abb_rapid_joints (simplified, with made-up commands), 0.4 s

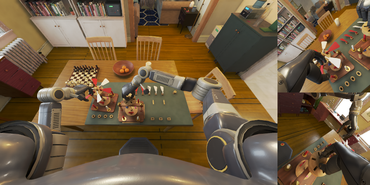R joints 17 65 -90 75 99 -60 -58, 419 70 288, -3 2 -100, -29 96 2, 11, tips 15 30 124, 24 56 126, 6 57 125, -10 43 56, -22 42 51. L joints 100 33 -81 112 45 -77 -14, 413 341 318, 0 0 -100, -98 18 0, 36, tips 15 -21 125, 24 -72 126, 6 -72 125, -10 -40 66, -21 -39 60. Torso joints 775. Base. Head 0 58. Camera 103 1 872, 53 0 -85, 0 -100 0
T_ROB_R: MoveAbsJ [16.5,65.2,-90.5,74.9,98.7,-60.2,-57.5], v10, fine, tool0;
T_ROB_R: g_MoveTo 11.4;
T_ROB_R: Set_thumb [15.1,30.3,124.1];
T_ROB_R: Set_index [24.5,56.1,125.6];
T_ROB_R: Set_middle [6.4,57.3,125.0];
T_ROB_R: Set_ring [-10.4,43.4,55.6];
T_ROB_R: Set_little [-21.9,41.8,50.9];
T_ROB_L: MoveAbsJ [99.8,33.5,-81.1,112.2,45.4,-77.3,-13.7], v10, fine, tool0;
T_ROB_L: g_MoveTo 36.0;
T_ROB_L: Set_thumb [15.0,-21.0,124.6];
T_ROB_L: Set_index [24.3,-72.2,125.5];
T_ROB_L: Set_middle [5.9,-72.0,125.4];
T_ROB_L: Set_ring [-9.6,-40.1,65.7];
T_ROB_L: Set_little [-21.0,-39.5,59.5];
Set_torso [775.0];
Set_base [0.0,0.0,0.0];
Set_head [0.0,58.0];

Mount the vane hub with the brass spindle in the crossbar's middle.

T_ROB_R: MoveAbsJ [16.1,64.9,-90.3,74.1,98.6,-60.1,-58.0], v10, fine, tool0;
T_ROB_R: g_MoveTo 0.0;
T_ROB_R: Set_thumb [16.9,46.7,119.1];
T_ROB_R: Set_index [21.8,46.2,121.8];
T_ROB_R: Set_middle [6.0,50.1,121.7];
T_ROB_R: Set_ring [-10.6,43.7,55.3];
T_ROB_R: Set_little [-21.5,41.8,50.9];
T_ROB_L: g_MoveTo 36.1;
T_ROB_L: Set_thumb [15.0,-21.1,124.6];
T_ROB_L: Set_index [24.2,-72.2,125.5];
T_ROB_L: Set_middle [5.9,-72.1,125.4];
T_ROB_L: Set_little [-21.7,-39.5,59.1];
Set_base [0.1,0.0,0.0];
